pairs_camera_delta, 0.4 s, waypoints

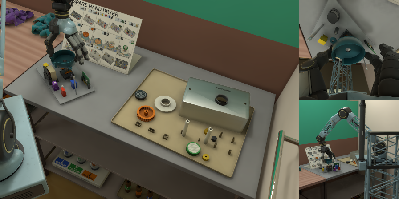R -392 -202 1330, -8 88 46, 98 16 -14, 95, tips 0 -62 176, 30 95 176, 0 56 178, -30 95 176. Base. Camera 1823, 9 -69 -72

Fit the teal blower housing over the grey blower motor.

position x=-2 y=+18 z=+17 rotation rx=-0.8 ry=+0.5 rz=-0.6 grip=-15 thumb thumb_x=+0 thumb_y=+9 thumb_z=+0 index index_x=+0 index_y=+0 index_z=+0 middle middle_x=+0 middle_y=-12 middle_z=+0 ring ring_x=+0 ring_y=+0 ring_z=+0 | base forward=+0 left=+0 turn_left=+0.0
